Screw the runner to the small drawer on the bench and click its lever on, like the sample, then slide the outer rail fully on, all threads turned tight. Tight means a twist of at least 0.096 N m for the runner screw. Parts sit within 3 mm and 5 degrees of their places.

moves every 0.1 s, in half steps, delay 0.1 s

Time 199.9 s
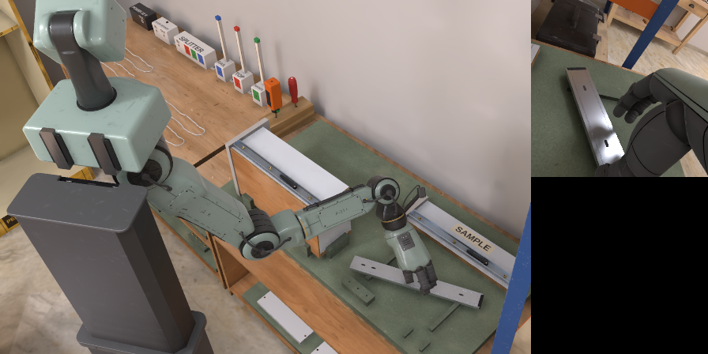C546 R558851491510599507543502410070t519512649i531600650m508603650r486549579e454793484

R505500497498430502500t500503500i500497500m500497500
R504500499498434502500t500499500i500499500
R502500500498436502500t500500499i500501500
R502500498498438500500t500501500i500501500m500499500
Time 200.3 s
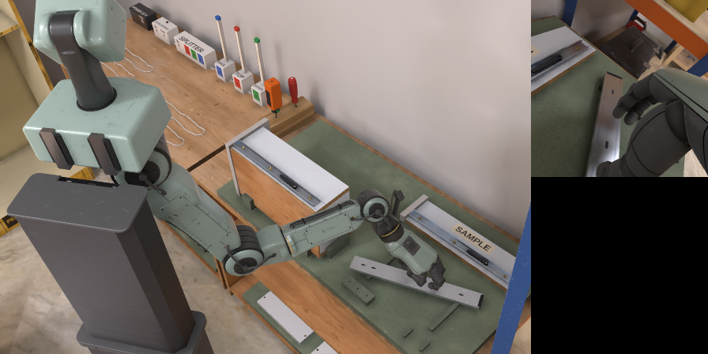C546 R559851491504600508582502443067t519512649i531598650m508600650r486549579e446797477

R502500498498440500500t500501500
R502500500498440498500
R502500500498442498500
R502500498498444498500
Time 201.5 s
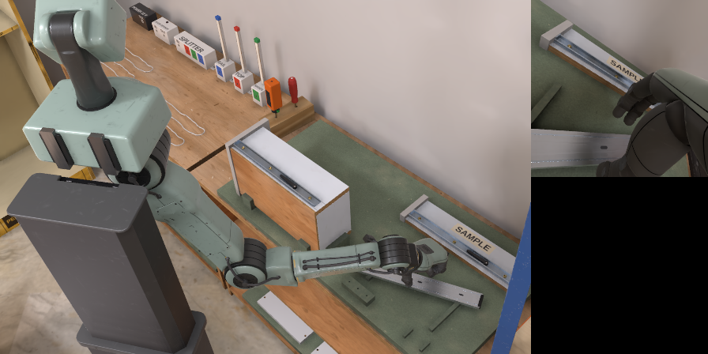C546 R560851491500600504574497567066t519513649i531599650m508599650r486549579e454794467

R500500500496446499500
R500500500498456500500
R500498500500470500500
R500498500500480500500
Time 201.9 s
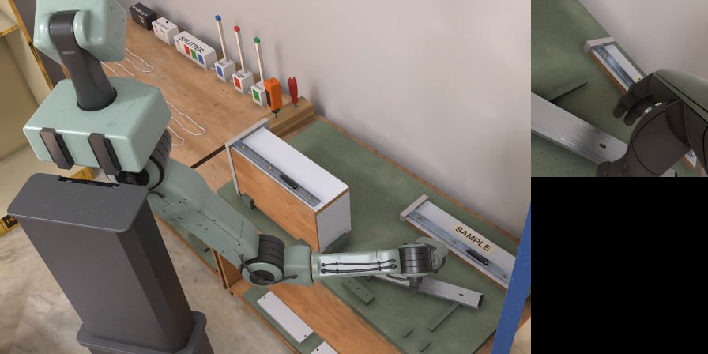C546 R560851491501600503547497588066t519513649i531599650m508599650r486549579e464790465

hold
hold
hold
R498516500
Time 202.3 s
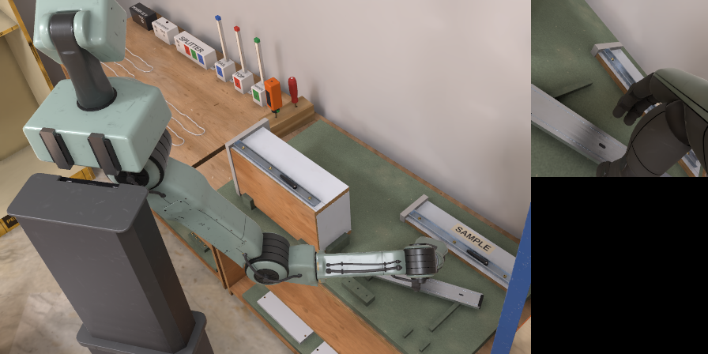C546 R560851491501600502544498590066t519513649i531599650m508599650r486549579e465789465

R496532499
R496536499
R498530500
R500524500
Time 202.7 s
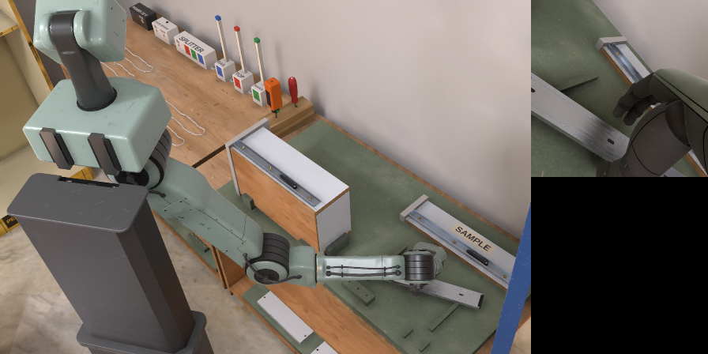C546 R559858491500600502544498590066t519513649i531599650m508599650r486549579e465789465

R500520500
R500512500
hold
hold
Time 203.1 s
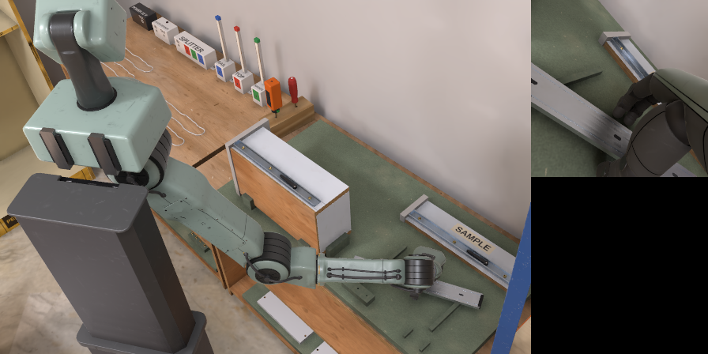C546 R559861491501600502544498590066t519513649i531599650m508599650r486549579e466788465

R498500500498500500500t500502500i500498500m500498500
Rt500505500i500495500m500495500
Ri500495500m500495500
Rt500504500i500495500m500495500
Rt500504500i500495500m500495500
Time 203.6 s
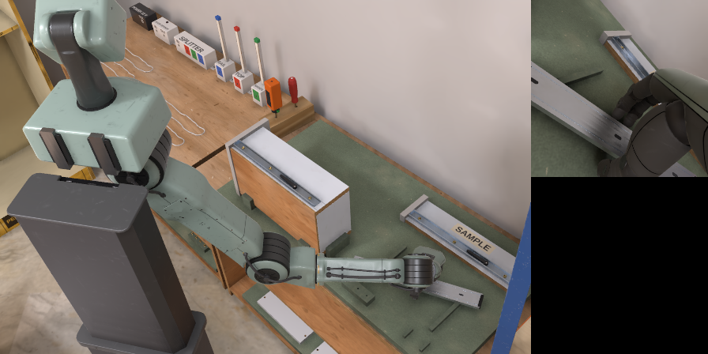C546 R559861490501600502544498590057t520518649i531594650m508594650r486549579e466788465

Rt500504500i500495500m500495500
Rt500504500i500495500m500495500
Rt500504500i500495500m500495500
Rt500504500i500499500m500499500
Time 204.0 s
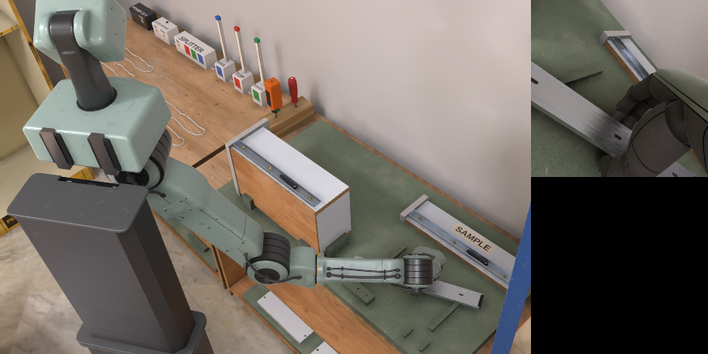C546 R559861491501600502544498590047t520522649i531588650m508588650r486549579e466788465

Rt500504500i500501500m500501500
Rt500504499i500497499m500497499
Rt501515497i499490498m500490497r500500498
Rt502526493i498485497m500485495r500500496
Rt502530491i498484496m499485495
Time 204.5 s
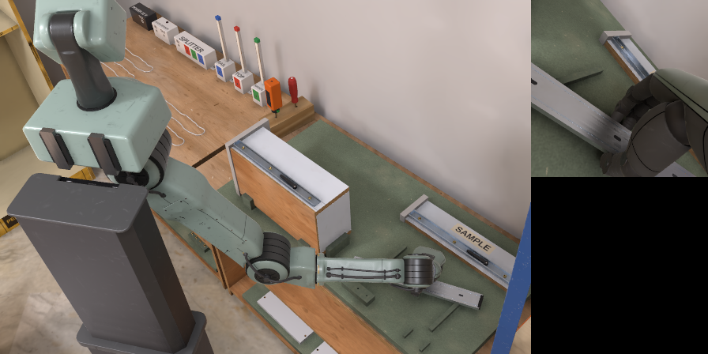C546 R559861490501600502544498590040t520526648i531585650m508585649r486549578e466788465

Rt502531491m499485495r500500497
Ri499484496r500500497
Rr500501497
Rr500501497
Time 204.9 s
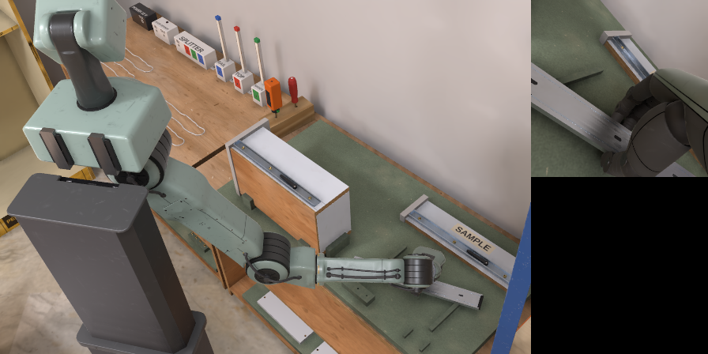C546 R559861490501600502544498590039t520527648i531585650m508585649r486549573e466788465

Rr500501497
R500496500
R500482500t503530491r500501497
R498464500
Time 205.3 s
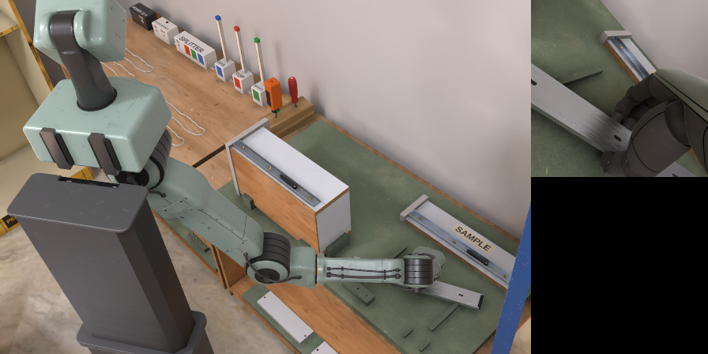C546 R559861490501600501544498590039t519527648i531585650m508585649r486550570e465789465

R490442498500506500500
R477424493500510500500
R464420488500514500500
R458424485500518500500
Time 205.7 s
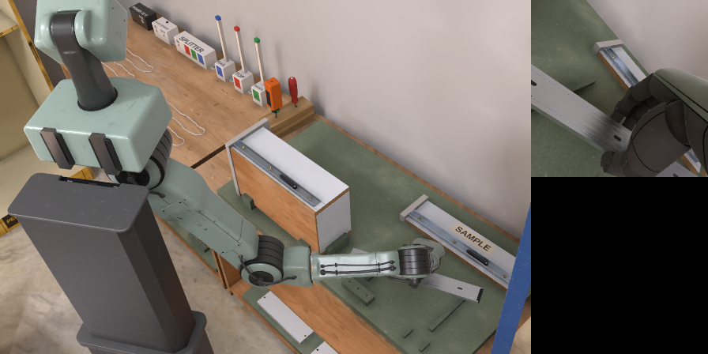C546 R556847489501600501548498587039t520527648i531585650m508585649r486551568e457793465

R454422484500520500500
R451418483500522502500
R447414482502522502500
R445410480500524502500
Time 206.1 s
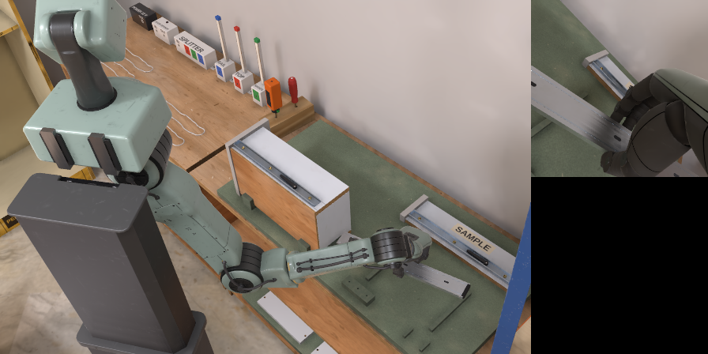C546 R545830486502600501562498579039t520527648i531585650m508585649r486551568e446798465

R445408482500524502500
R444412485500522502500
R448434497500518502500
R456470515500510502500
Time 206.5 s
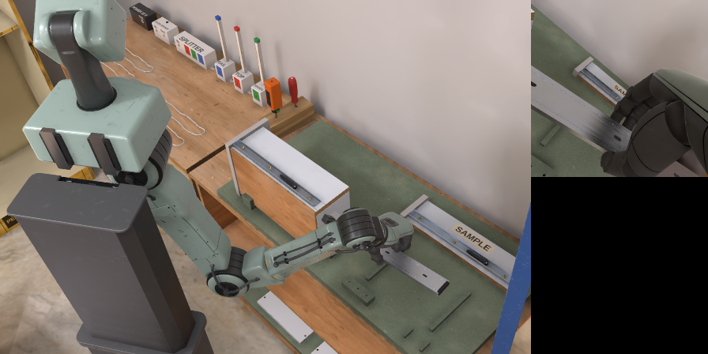C546 R533811483503600501574497567039t520527648i531585650m508585649r486551568e439800466

R470496524
R486502515
hold
R502498498502500502500
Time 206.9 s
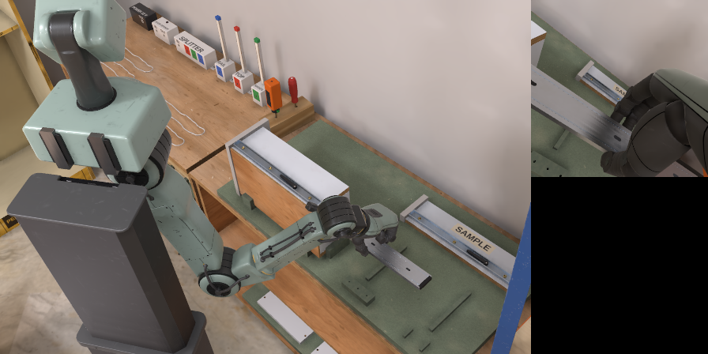C546 R528809486502600500576498565039t520527648i531585650m508585649r486551568e436801467

hold
R500498500
R497500503
R499502506502502502500
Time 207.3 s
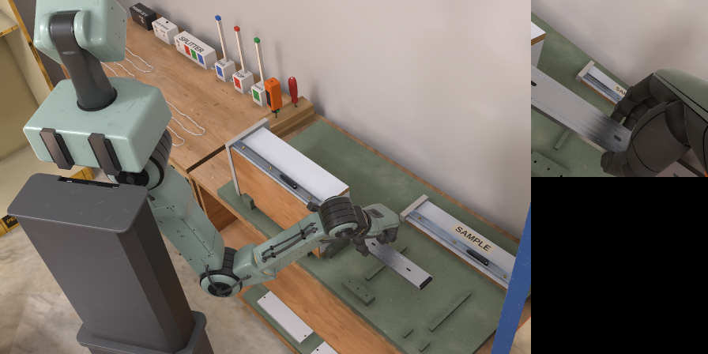C546 R528809486501600501576498565039t520527648i531585650m508585649r486551568e436800467

R498504508
R496502509502500502500
R493500511
R492498510
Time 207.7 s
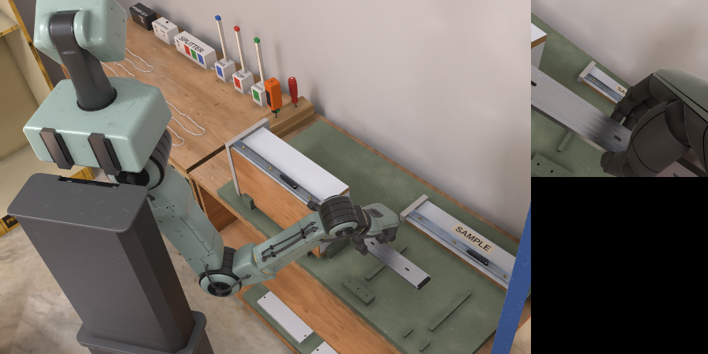C546 R527810488499600502577499564039t520527648i531585650m508585649r486551568e436801467

R490498510
R490498510
R490498510
R490498510
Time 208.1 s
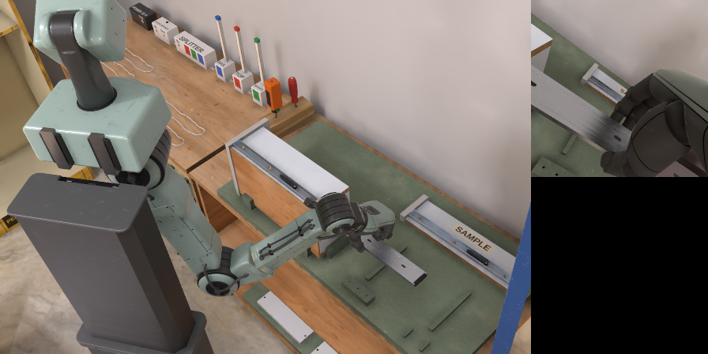C546 R525810490499600502577499564039t520527648i531585650m508585649r486551568e434801468

R492498510
R492498510
R492498508
hold
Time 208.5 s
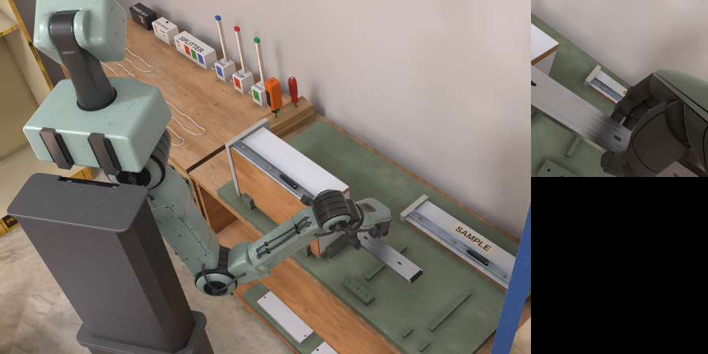C546 R523810493499600502577499564039t520527648i531585650m508585649r486551568e432801468

hold
hold
R489498514
R475498527
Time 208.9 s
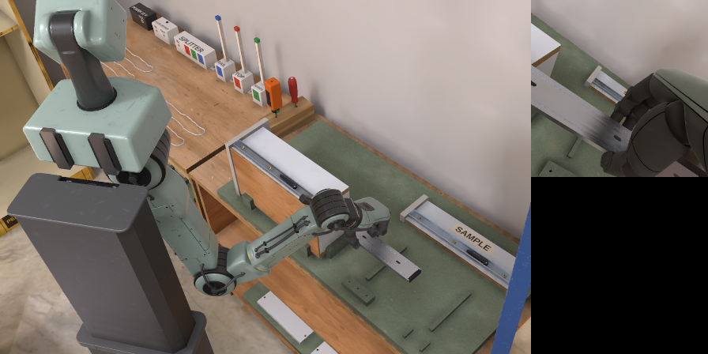C546 R522810494499600502577499564039t520527648i531585650m508585649r486551568e432802469

R470498532
R470496532
R472498533
R472498533
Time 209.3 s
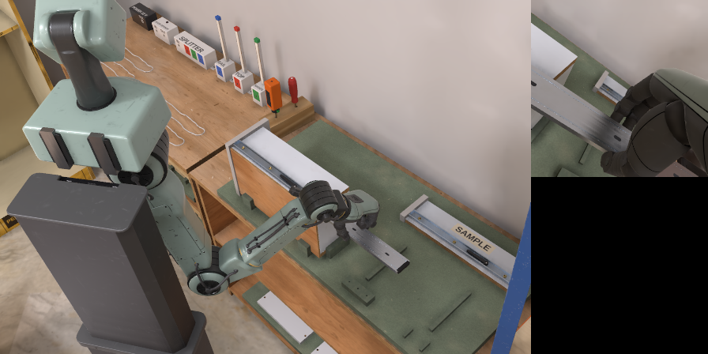C546 R515810502499600502577499564039t520527648i531585650m508585649r486551568e426802470

R472498533
R470498532
R470498532
R472498533
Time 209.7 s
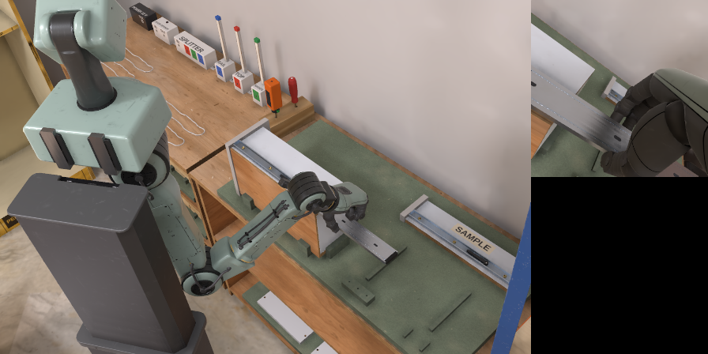C546 R510810509500600502577499564039t520527648i531585650m508585649r486551568e422803470

R472498533502500500500
R473498531
R473498531
R475498527
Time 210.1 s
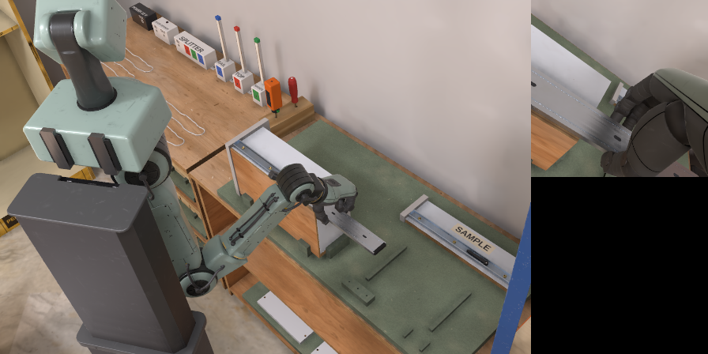C546 R504810516500600502577499564039t520527648i531585650m508585649r486551568e417803470

R486498515
hold
R500498500t504530491i498484496m500485496r500501499
hold
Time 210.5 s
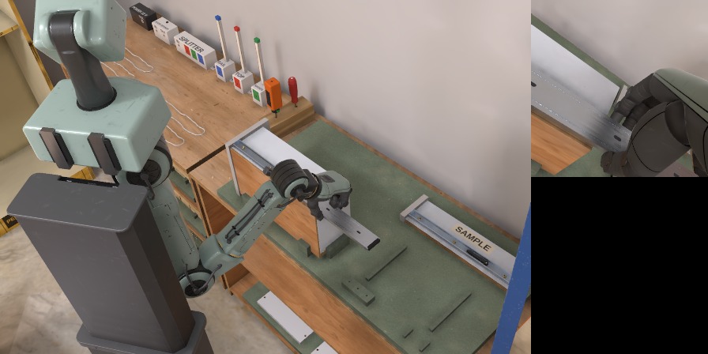C546 R502810518499600503577499564039t520527648i531585650m508585650r486551568e417803470

R498500500t503523494i498488497m500489497
Rt501508499i499496500m499496499r500499501
R500498500t499500500i501500500m499500500
Rt499500500i500501500m500501500
Rt500500499
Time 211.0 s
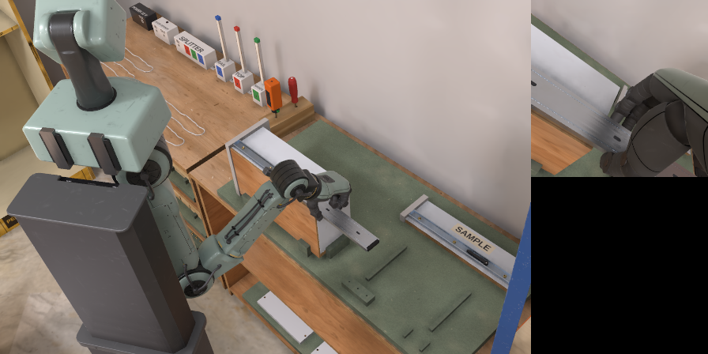C546 R502810518499600503577499564043t520524649i531586650m508586650r486551568e416803470

Ri500501500m500501500
Rt500498500i500503500m500503499
Rt500494500i500507500m500507499r500499503
Rt500493501i500507500m500507500r500499506
Ri500504500r500499506
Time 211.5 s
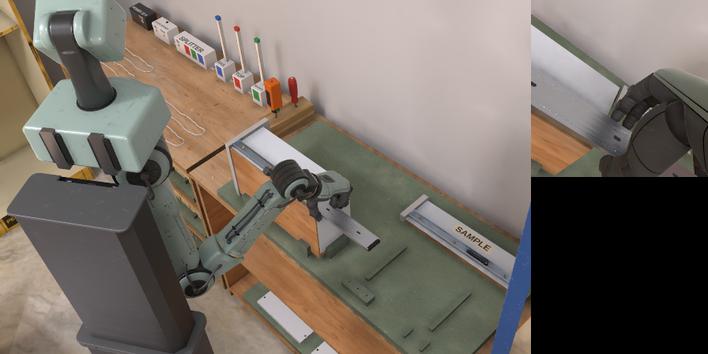C546 R502810518499600503577499564055t519519648i531593650m508593649r486550571e417803470

Rt500498500r500499507
Rr500499505
R500496498t500501500r500499504
R505478495
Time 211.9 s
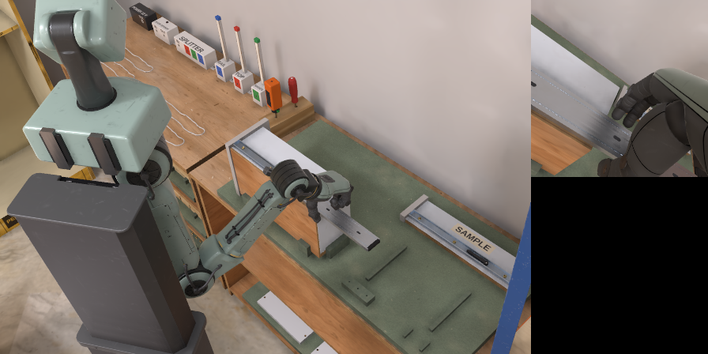C546 R502810518499600503577499564058t519517649i531594650m508594650r486548579e417803470

R515460489
R542470468500500498500
R569488448
R584498437500500498500
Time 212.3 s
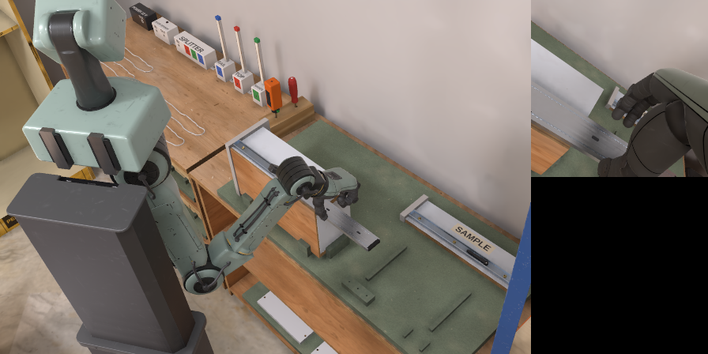C546 R511804511500600503577498564057t519518649i531594650m508594650r486548579e426802471

R587498433
R585498433499500496500
R584500435
R579504440499500496500
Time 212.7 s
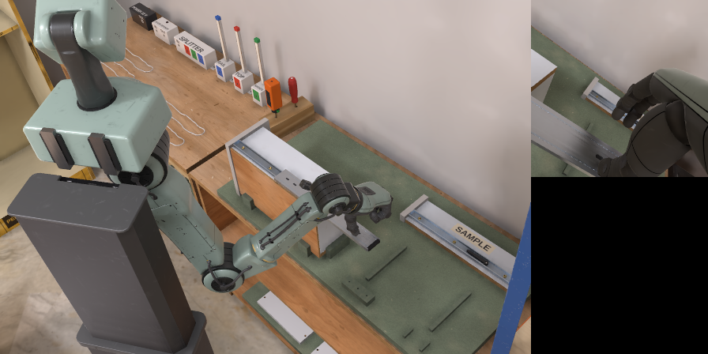C546 R530804496502600503576496565057t519518649i531594650m508595650r486548579e440800469

R567508449501500496500
R536518475
R504526501
R484518519
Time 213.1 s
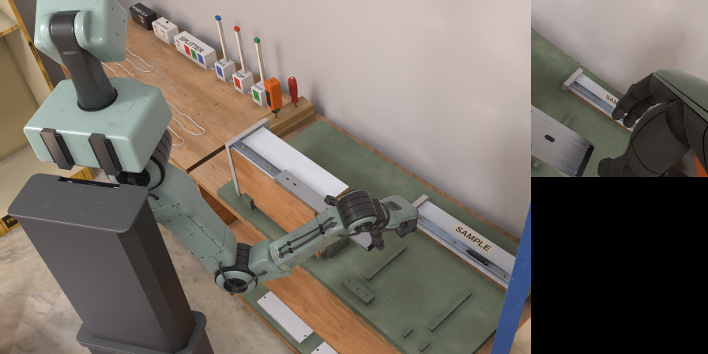C546 R539808490503600504576495565057t519518649i531594650m508595650r486548579e444798467

R476506525
R471502530
R467500538
R465500539t503499500
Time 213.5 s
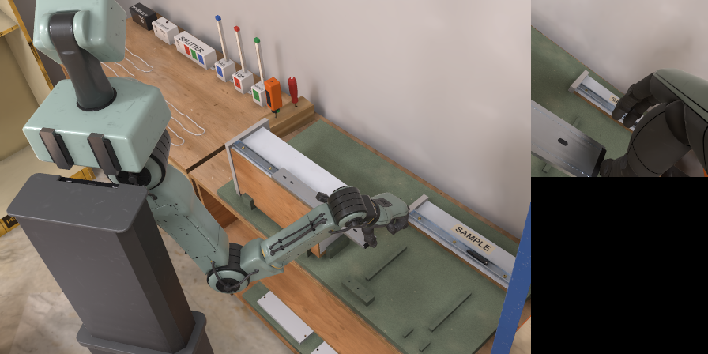C546 R533808496504600504576495565057t516518648i531594650m508595650r486548579e439800469

R464502541t505499500
R464502541t505499500
R467500540t505500500
R467500538t505500501
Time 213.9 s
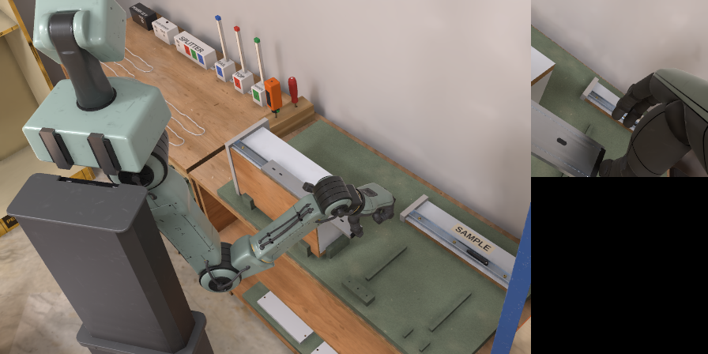C546 R525808506504600503576495565058t519517648i531594650m508595650r486548579e433801471

R467500538
R467502538
R467500538
R467500538
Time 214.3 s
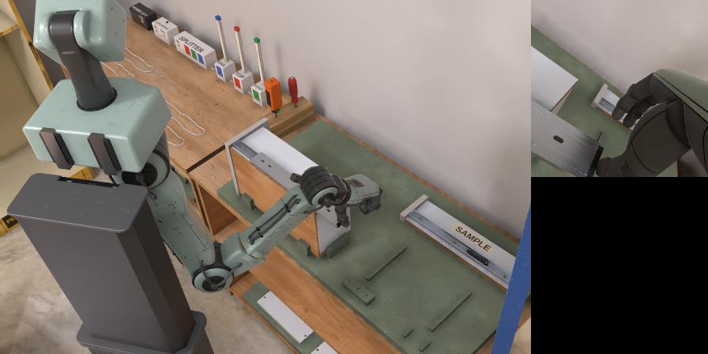C546 R519809513504600503576495565058t521517649i531594650m508595650r486548579e428802472

R467500538t501501500
R467500538t500501499
R467500538
R469500536
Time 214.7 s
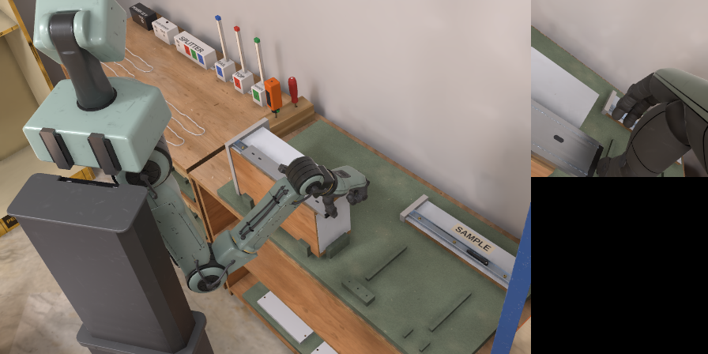C546 R511809522504600503576495565057t521518648i531594650m508595650r486548579e423803472

R472500533t500499500
R480498524
R486500515t499500500
R490500510500500500500
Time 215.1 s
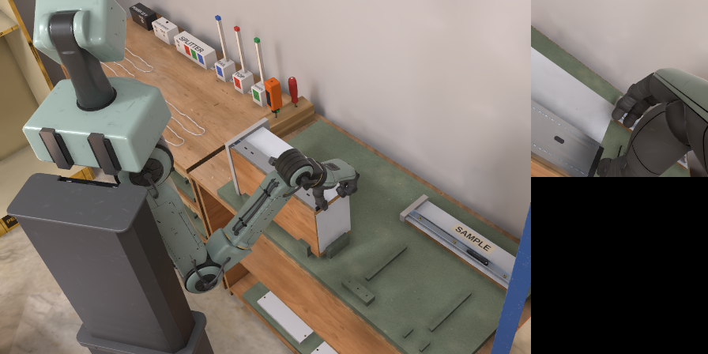C546 R507809527504600503576495565057t520518648i531594650m508595650r486548579e421803472

R492500510
R492500510
R492500510t501500501
Rt502500501
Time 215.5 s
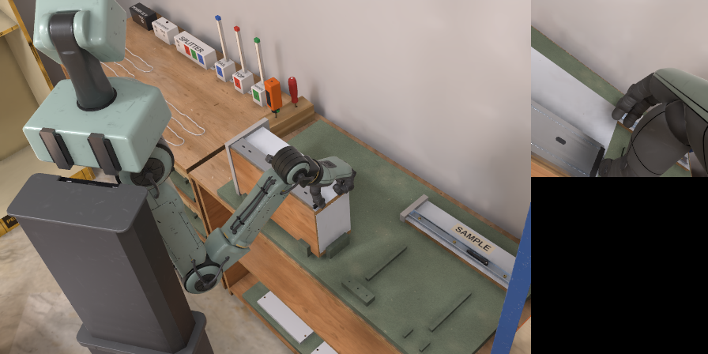C546 R505808529504600503576495565057t518518648i531594650m508595650r486548579e421803473

R498500500
R507502489t504500500
R517500479
R527492471
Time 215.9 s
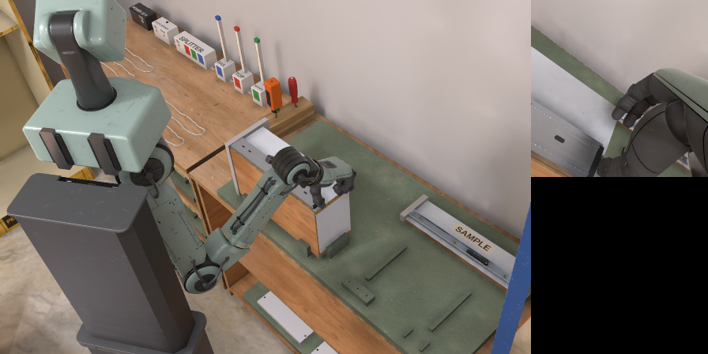C546 R507808527504600503576495565057t521518649i531594650m508595650r486548579e421803472

R530480468
R527462469t499500500
R525448473
R519452478
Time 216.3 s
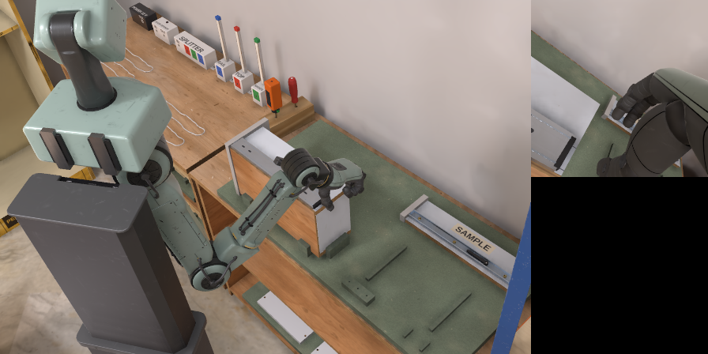C546 R512801520504600504576495565057t520518649i531594650m508595650r486548579e429802474

R514466485
R506482493
hold
R500500500
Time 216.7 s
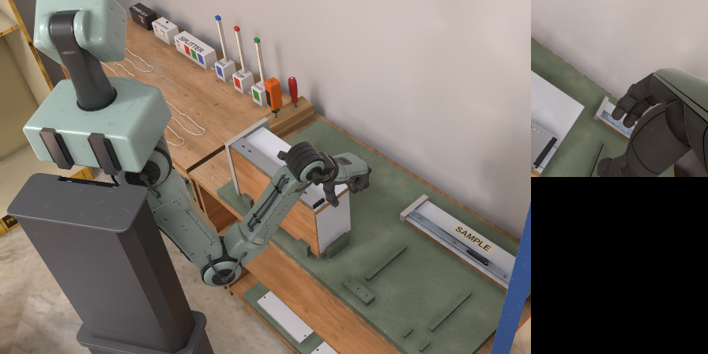C546 R514796518504600504576495565057t520518649i531594650m508595650r486548579e434801475

hold
hold
hold
hold
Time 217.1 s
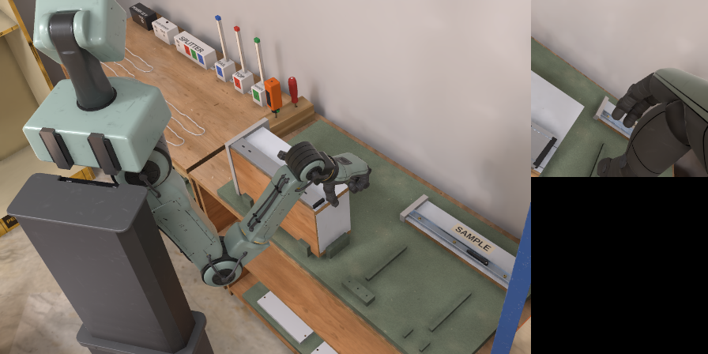C546 R514796518504600503576495565057t520518649i531594650m508595650r486548579e434801475

hold
hold
hold
hold
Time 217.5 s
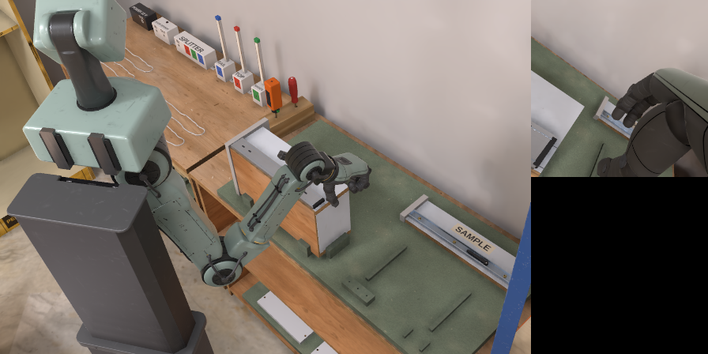C546 R514796518504600503576495565057t520518649i531594650m508595650r486548579e434801475

done
